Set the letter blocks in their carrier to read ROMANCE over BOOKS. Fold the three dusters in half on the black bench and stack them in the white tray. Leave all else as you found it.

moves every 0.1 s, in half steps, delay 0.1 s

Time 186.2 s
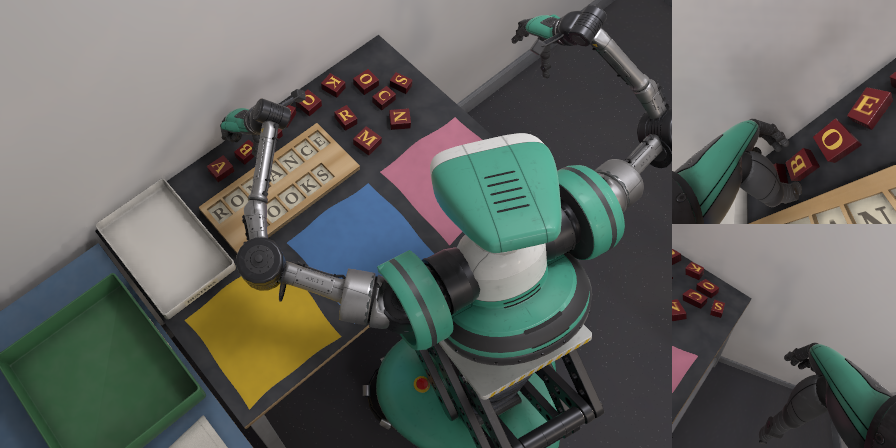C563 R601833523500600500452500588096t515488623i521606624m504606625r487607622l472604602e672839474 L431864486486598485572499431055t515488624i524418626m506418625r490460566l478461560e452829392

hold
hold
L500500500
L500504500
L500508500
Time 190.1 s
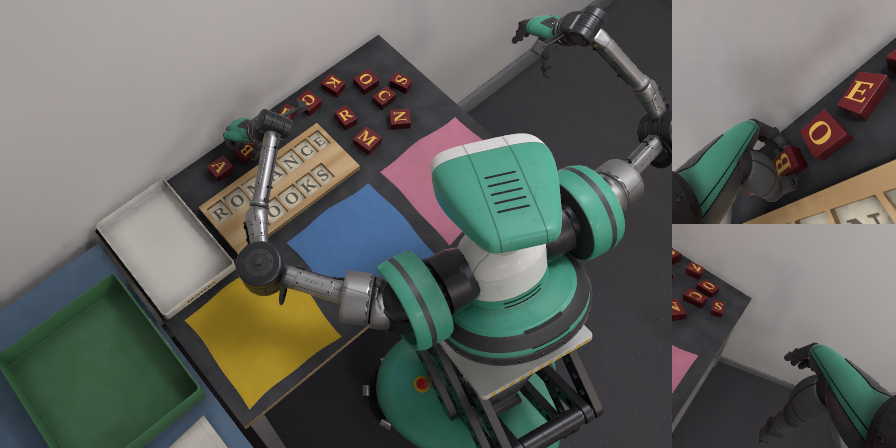C563 R601833523500600500452500588096t515488623i521606624m504606625r487607622l472604602e672839474 L431873486486598485572500431029t515476624i524432625m506432625r491460558l479460553e451832391

Lt501489498i499506499m500505499
Lt500497500i500501500m500501500
Lt500501500i500499500m500499500r500501500
Lt500501500i500499500m500499500
Lt500502500i500498500m500498500
Lt500502500i500497500m500497500
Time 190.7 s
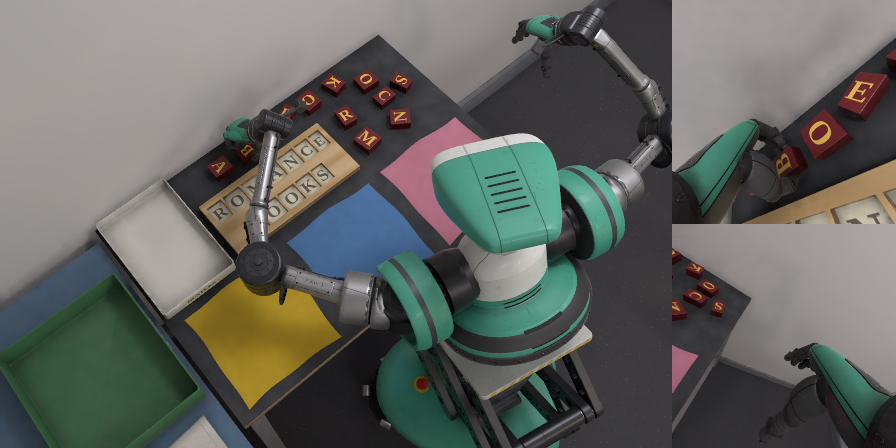C563 R601833523500600500452500588096t515488623i521606624m504606625r487607622l472604602e672839474 L431873486486598485572500431033t515478625i524430626m506430625r491460558l479460552e451832391

Lt500503500i500496500m500496500l500500501
Lr500500502
Lt500501500l500501502
Li500499500r500499505
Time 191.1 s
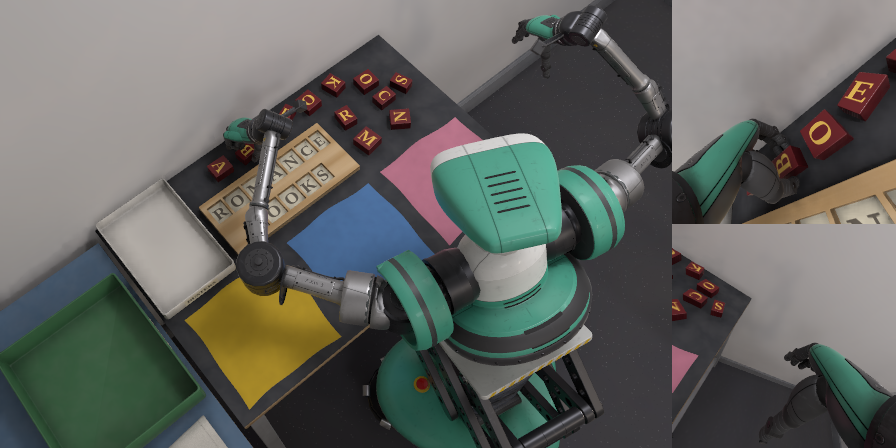C563 R601833523500600500452500588096t515488623i521606624m504606625r487607622l472604602e672839474 L431873486486598485572500431039t515481625i524427626m506426626r491460559l478460553e451832391

Lr500500504l501502503
Lr500501503l501502503
Lr499500502
Lr499500502l500500502
L500498500
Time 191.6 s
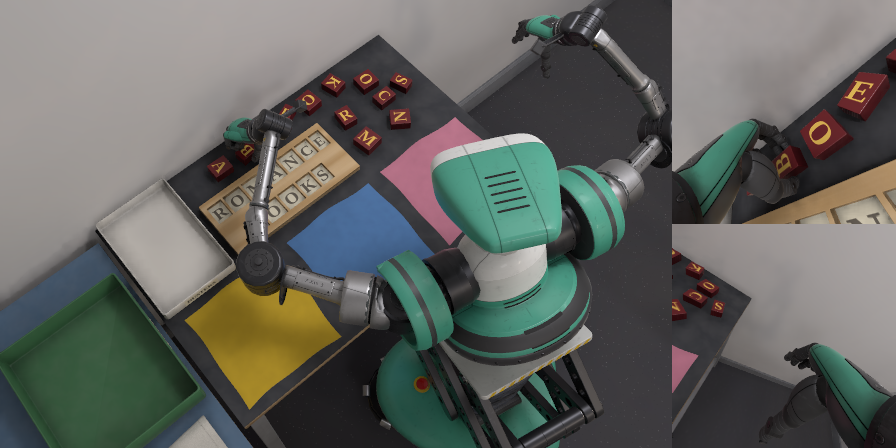C563 R601833523500600500452500588096t515488623i521606624m504606625r487607622l472604602e672839474 L431873486486598485572500431040t515481625i524426626m506426626r490460564l479462557e451832391

L502494500r500500502
L502490498l500499501
hold
L500496500l500499501
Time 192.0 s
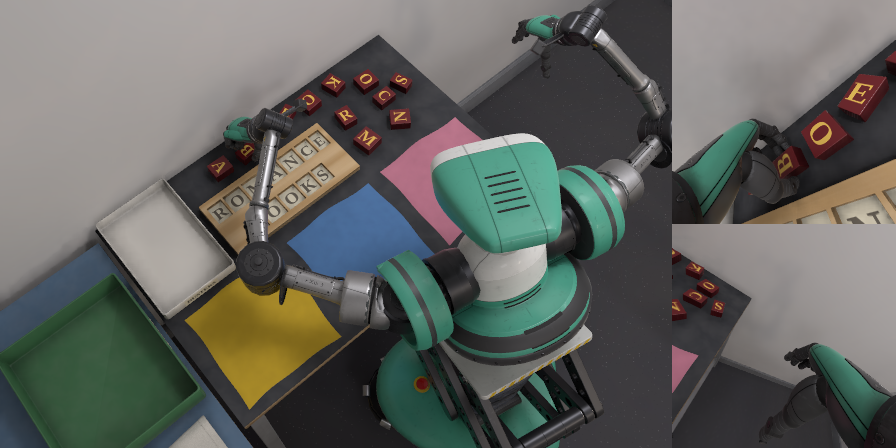C563 R601833523500600500452500588096t515488623i521606624m504606625r487607622l472604602e672839474 L432872486486598485572500431040t515481625i524426626m506426626r490460566l479461559e451832391

L500498500
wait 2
Lt500498500i500502500m500502500
Lt500494500i500506500m500506500
hold
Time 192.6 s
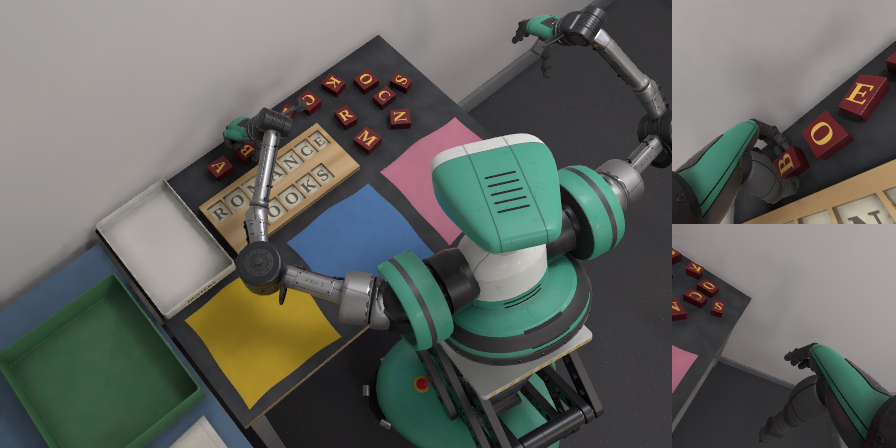C563 R601833523500600500452500588096t515488623i521606624m504606625r487607622l472604602e672839474 L432871486486598485572500431038t515480625i524427626m506427626r490460566l479461559e451832391

Lt500495500i500506500m500506500
Lt500498499i500502499m500501499
Lt500492498i500504499m500504498r500499499l500500499
Lt501485496i499506498m500506497r500500497l500500497
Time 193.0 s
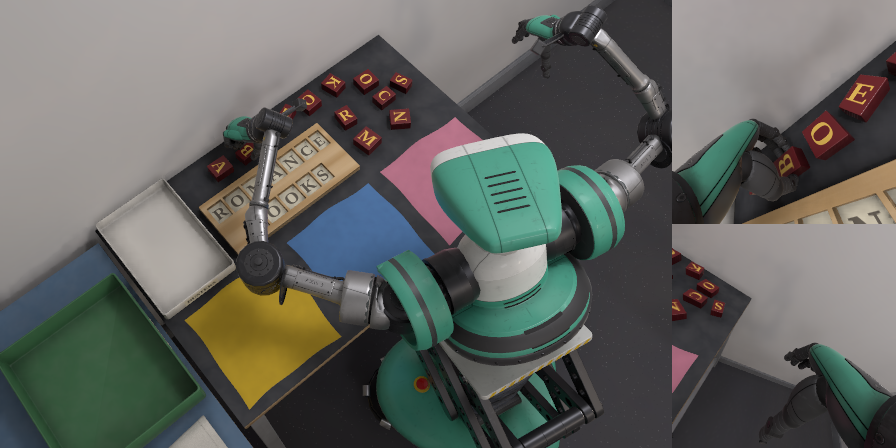C563 R601833523500600500452500588096t515488623i521606624m504606625r487607622l472604602e672839474 L432871486486598485572500431031t515478625i524431625m506431626r490460566l479461559e451832391

Lt501481495i499508498m500508497l501500497
Lt501483496r500500497
Li499509498r500500497l501499498
Ll501499498
Lt502483496r500500497l500500498
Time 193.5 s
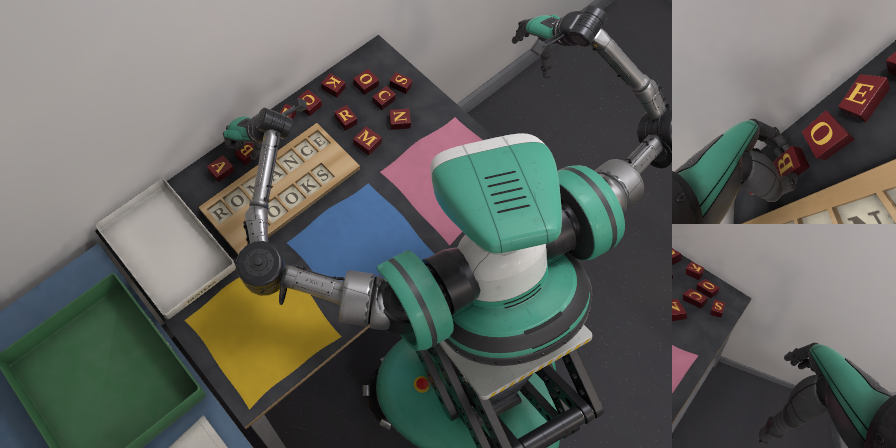C563 R601833523500600500452500588096t515488623i521606624m504606625r487607622l472604602e672839474 L432872486486598485572500431029t515476624i524432625m507431625r490460562l479460555e451832391

Li499508498r500500497l500500498
hold
Lr500499498l500499498
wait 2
L502480498r500499499l500499499
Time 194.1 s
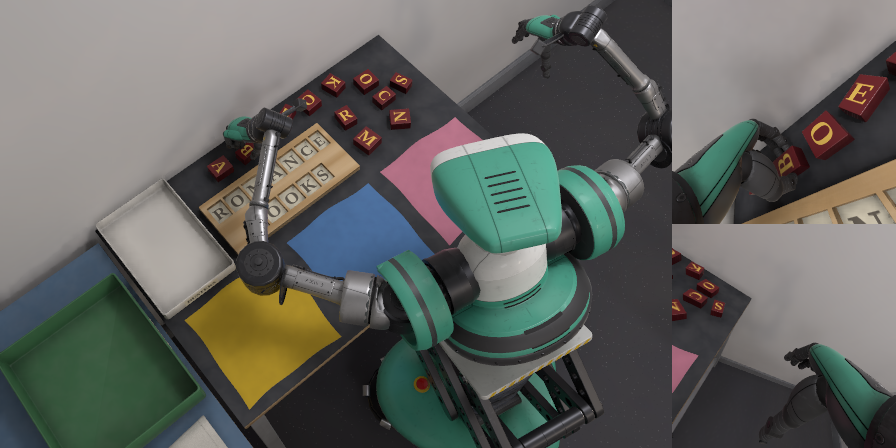C563 R601833523500600500452500588096t515488623i521606624m504606625r487607622l472604602e672839474 L432872486486598485572500431029t515476624i524432625m507431625r490460558l479459552e451832391

L502460494
L503440486500504502500e499476488
L505432480500510502500r499499499
L506450474500520500500
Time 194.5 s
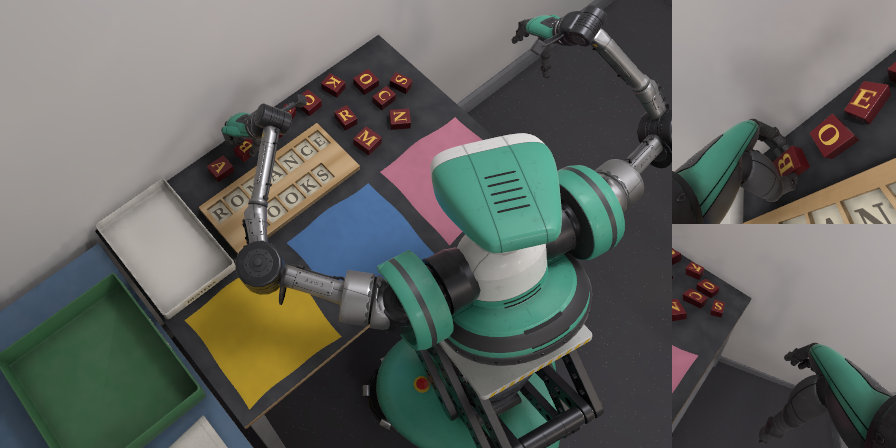C563 R601833523500600500452500588096t515488623i521606624m504606625r487607622l472604602e673839474 L432864485485598485572500430029t515476624i524432625m507431625r490459557l478458551e451829390

L506478468500530498500
L506490468500534498500
L506492468500534500500
L508492467500534500500
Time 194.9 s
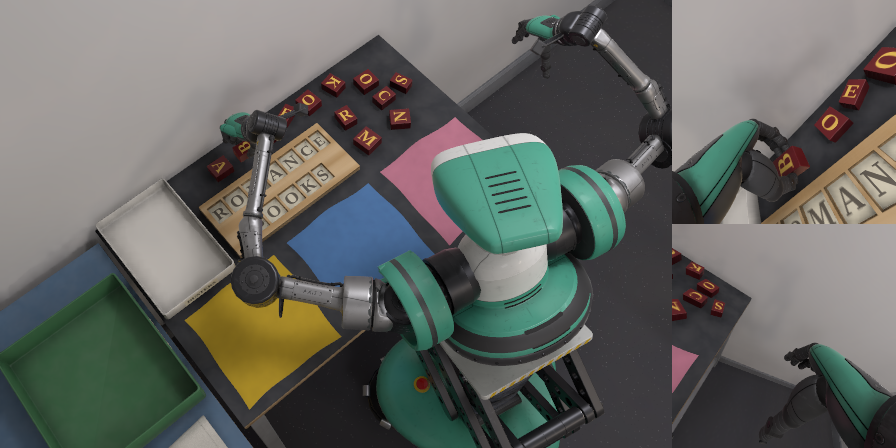C563 R601833523500600500452500588096t515488623i521606624m504606625r487607622l472604602e673838474 L433857479483598488556500417029t515476624i524432625m507431625r490458556l478458551e449828381

L508494465500534500500
L508494467500534498500
L506496468500534498500
L506496468500532500500
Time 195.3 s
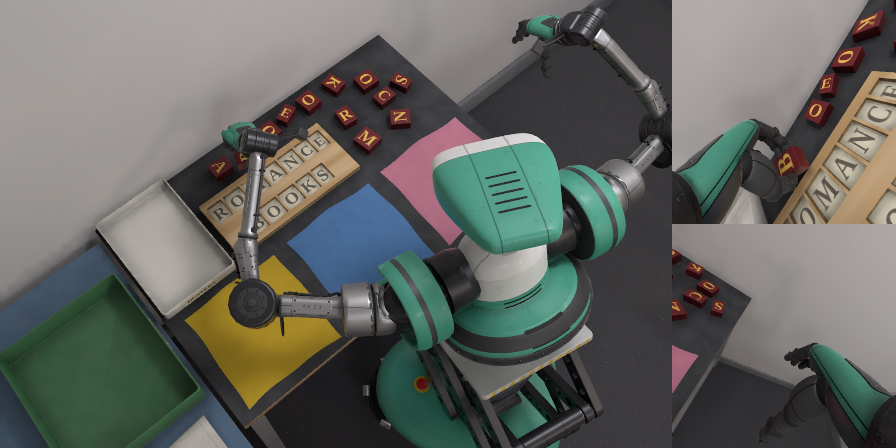C563 R601833523500600500452500588096t515488623i521606624m504606625r487607622l472604602e673838474 L435856472480598493533500406029t515476624i524432625m507431625r490458556l478458551e449829370

L506496468502532500500
L506496468500534498500
L506498466500534498500
L506498468500534500500
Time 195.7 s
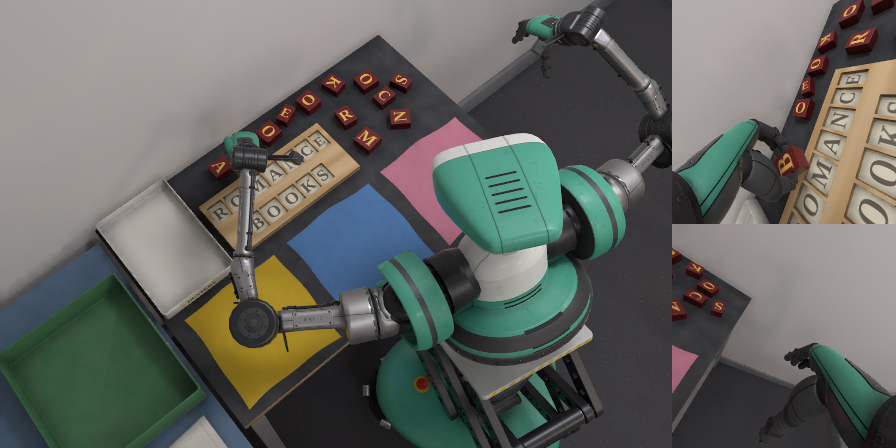C563 R601833523500600500452500588096t515488623i521606624m504606625r487607622l472604602e673838474 L436855465479598498509500400029t515476624i524432625m507431625r490458556l478458551e449830361

L506500468500534500500
L506500468500534498500
L506500466500534498500
L506502466500534500500
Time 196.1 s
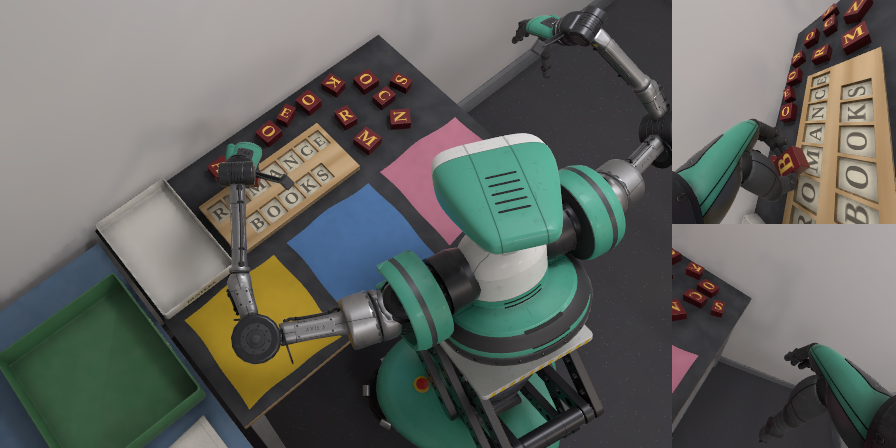C563 R601833523500600500452500588096t515488623i521606624m504606625r487607622l472604602e673838474 L437855458480598504483500402029t515476624i524432625m507431625r490458556l478458551e451831354

L506502468500532500500
L506502468500532500500
L506504468500534498500
L506504468500534498500
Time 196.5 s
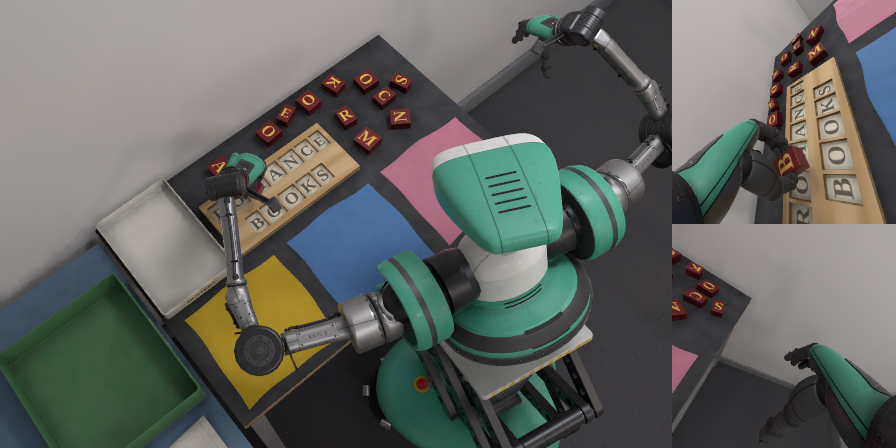C563 R601833523500600500452500588096t515488623i521606624m504606625r487607622l472604602e673838474 L438856451481598509459500409029t515476624i524432625m507431625r490458556l478458551e452831348

L506504468500534500500
L506506468500534500500
L506508468498534500500
L506516470498528500500
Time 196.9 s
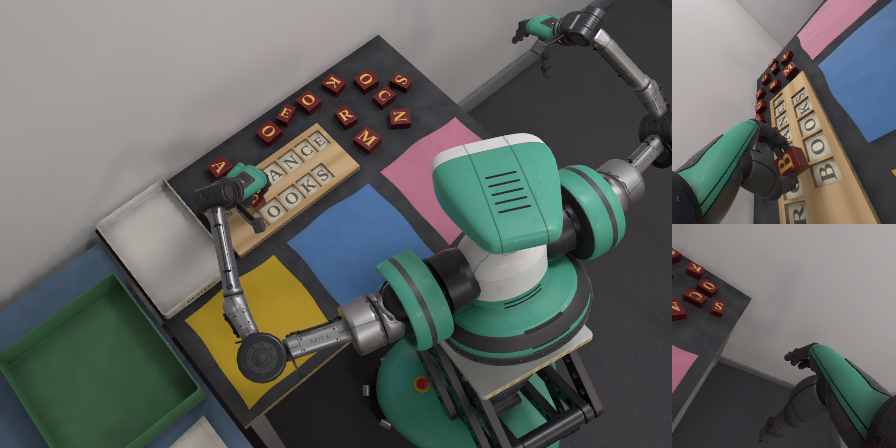C563 R601833523500600500452500588096t515488623i521606624m504606625r487607622l472604602e673838474 L440857444484598514437501423029t515476624i524432625m507431625r490458556l478458551e454831345

L504524474500522500500
L503530482500514500500
L501532490
L502524494498502498500
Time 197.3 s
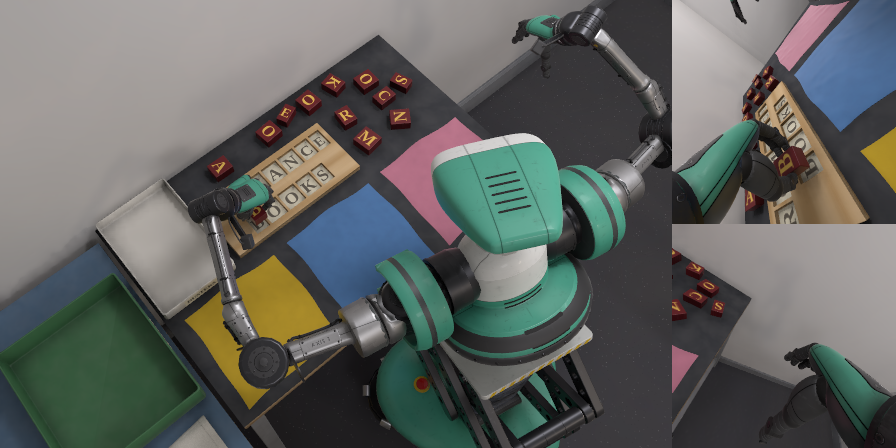C563 R601833523500600500452500588096t515488623i521606624m504606625r487607622l472604602e673838474 L441862439486598516424500434029t515476624i524432625m507431625r490458556l478458551e455831342

L502512496
L502506498500500500500
L500502500
hold
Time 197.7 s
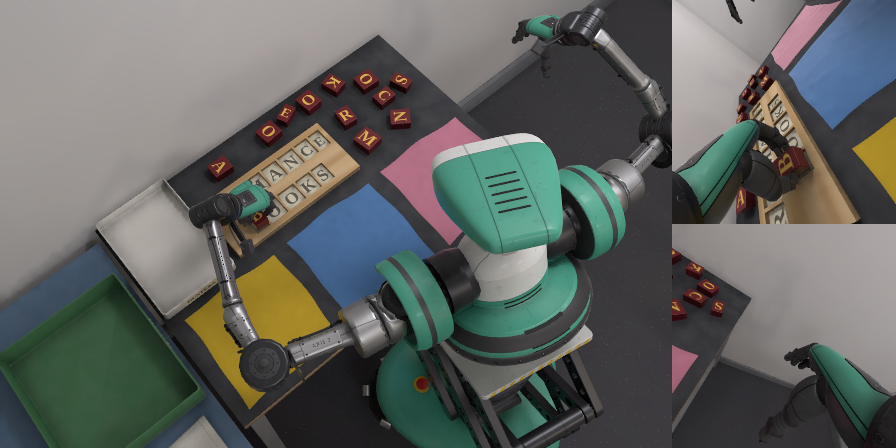C563 R601833523500600500452500588096t515488623i521606624m504606625r487607622l472604602e673838474 L441866438487598516424500435029t515476624i524432625m507431625r490458556l478458551e455831341

L500498500
hold
hold
L500500498498500500500
L500502496496500500500
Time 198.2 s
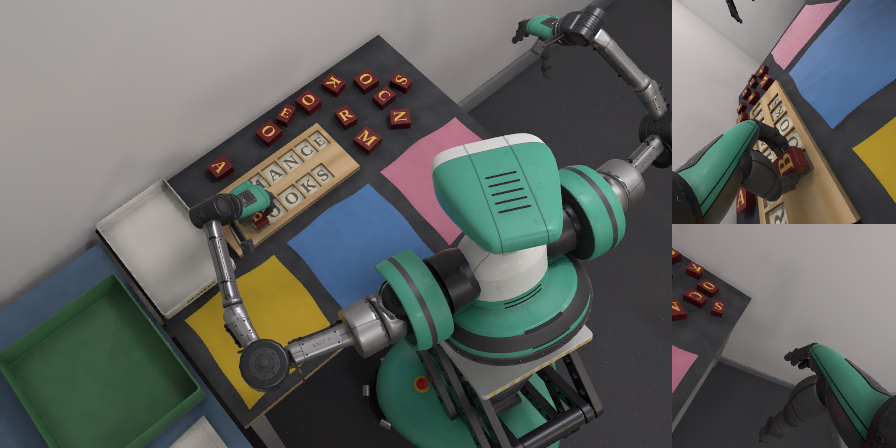C563 R601833523500600500452500588096t515488623i521606624m504606625r487607622l472604602e673838474 L441866438487598515424500435029t515476624i524432625m507431625r490458556l478458551e455831341

L500502498496500500500
L500502500
L500504500
L500504498
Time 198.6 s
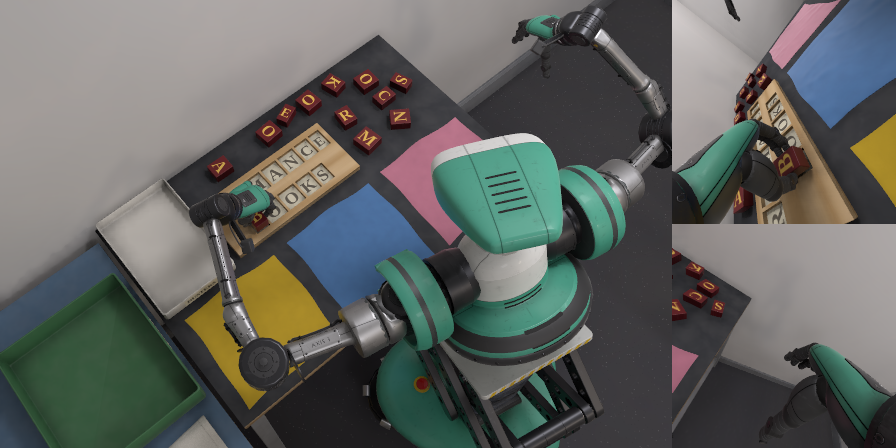C563 R601833523500600500452500588096t515488623i521606624m504606625r487607622l472604602e673838474 L441866438487598513424499435029t515476624i524432625m507431625r490458556l478458551e455831342

L502504498
L502506500
L500506500
L500504500
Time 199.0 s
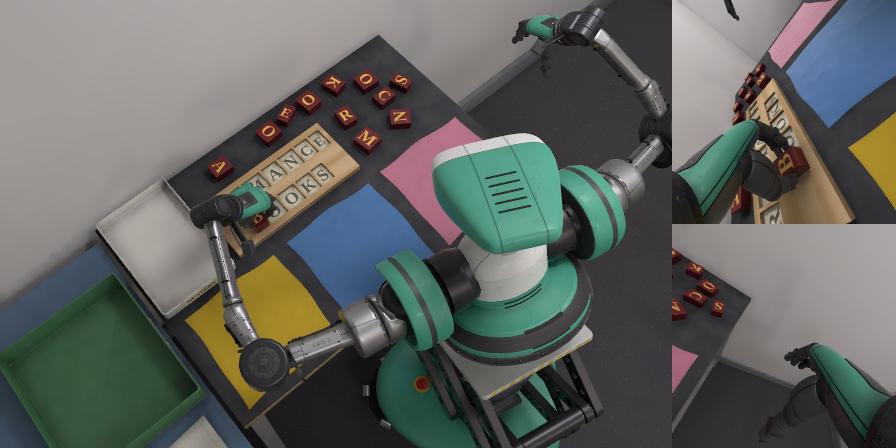C563 R601833523500600500452500588096t515488623i521606624m504606625r487607622l472604602e673838474 L441868437487598513424499435029t515476624i524432625m507431625r490458556l478458551e455831341

L500504500
L500504500
hold
L500502498
